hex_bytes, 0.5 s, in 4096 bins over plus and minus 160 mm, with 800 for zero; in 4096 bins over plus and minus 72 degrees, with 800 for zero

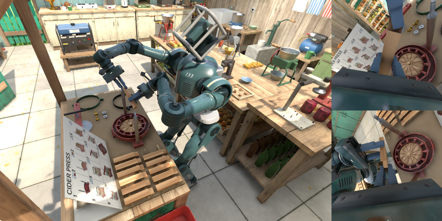R -213 539 838, 59 75 -29, -81 55 -22, 9. L -163 577 779, -80 55 -22, 28 68 68, 29. Base. Camera 846, 3 64 77, 100 -5 0

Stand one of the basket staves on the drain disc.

8008008008027FD7E6FFF7F77FF7BE7FF8008079A0800800800
